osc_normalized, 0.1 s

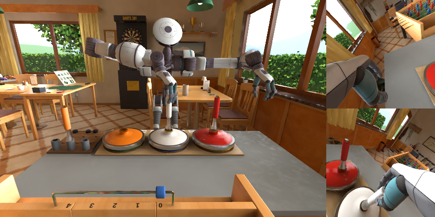R 678 4 289, 1 2 -100, 90 43 1, 22, tips 21 35 153, 30 77 155, 5 78 154. L 623 571 302, -1 1 -100, -94 -34 1, 50, tips 22 -23 153, 30 -93 154, 6 -93 154. Base. Camera 1563 -43 505, -96 1 -29, 1 100 1

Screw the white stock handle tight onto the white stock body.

[0.002, 0.000, -0.001, -0.005, 0.004, -0.139, 0.88, -0.001, -0.007, 0.001, 0.000, 0.000, 0.000, 0.000, 0.000, 0.000, 0.000, 0.000, 0.000, 0.000, 0.000, 0.000, 0.16, 0.000, 0.000, 0.000, 0.000, 0.000, 0.000, 0.000, 0.000, 0.000, 0.000, 0.000, 0.000]
